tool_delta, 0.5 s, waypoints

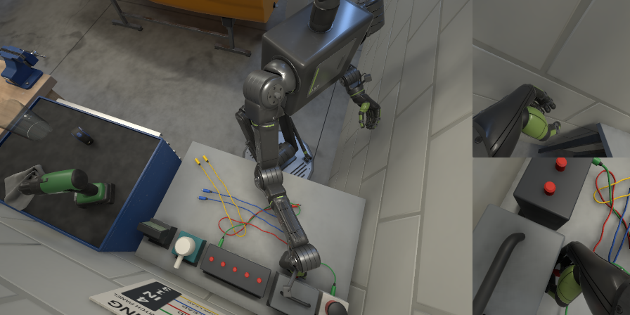R 157 926 -83, 45 77 -45, -69 63 37, 1, tips 15 35 106, 18 57 109, 7 45 63, -11 43 55, -22 42 51. L 505 874 495, -13 45 -89, -98 -19 5, 27, tips 15 -26 124, 21 -68 126, 4 -68 126, -12 -68 122, -28 -71 109. Base. Camera 954, -7 92 38, 100 7 0

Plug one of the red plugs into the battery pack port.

R500499500500501502509t502493502i499509499m500501509r500498507l501498505 L500500500500500500501t500501500i500499500m500501500r500500500l500501500 B500500500
